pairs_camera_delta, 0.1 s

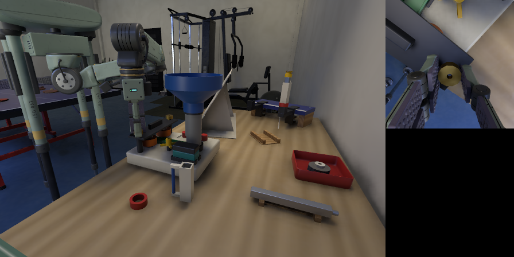R -162 1 569, 0 94 34, 26 33 -91, 26. Base. Camera 313, 0 -94 -34

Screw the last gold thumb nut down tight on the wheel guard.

position x=+0 y=-1 z=+0 rotation rx=-0.1 ry=+25.4 rz=+9.1 grip=-10 | base forward=+0 left=+0 turn_left=+0.0
